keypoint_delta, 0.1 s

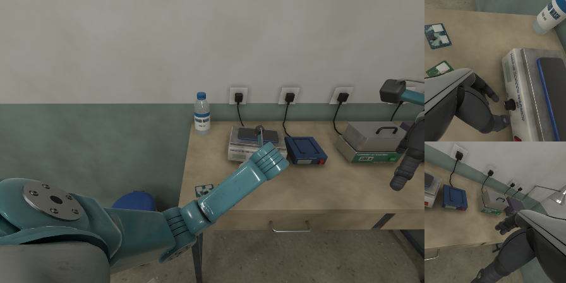R 334 227 236, 0 100 0, 70 0 71, 96, tips 15 -12 123, 21 106 124, 4 106 125. L 164 447 471, 58 46 67, 70 -71 -12, 19, tips 15 -23 124, 15 -70 125, 6 -44 74. Camera 495, 0 60 80, 100 0 0

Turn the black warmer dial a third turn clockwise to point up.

R500500500 L502508516497505500505497498t500497500i500504499m500500500
